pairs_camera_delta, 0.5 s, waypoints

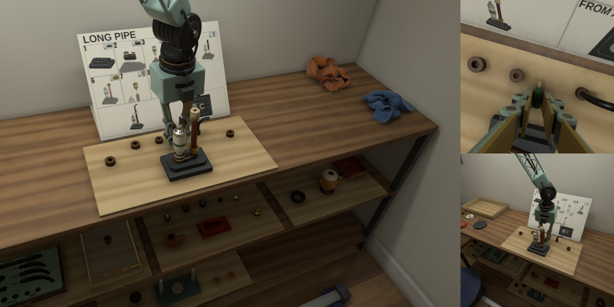R -154 -41 1066, -9 74 67, 84 -31 45, 19. Camera 732, 9 -74 -67

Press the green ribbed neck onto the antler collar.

position x=+1 y=-9 z=-8 grip=-19
